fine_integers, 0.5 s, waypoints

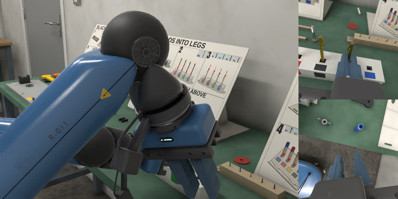R 439 -301 160, 43 -8 -90, 43 -86 28, 22. L 569 -84 67, 91 6 -41, 7 -100 0, 4. Base. Camera 153 -605 416, 52 80 -30, 84 -54 0
43859,-30133,15956,27929,7431,6016,2180,56875,-8395,6692,-26069,-909,-16859,380,0,0,0

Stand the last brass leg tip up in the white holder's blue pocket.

43893,-30128,15948,27930,7433,6011,2180,56886,-8393,6470,-26107,-899,-16799,2180,-4,-2,1
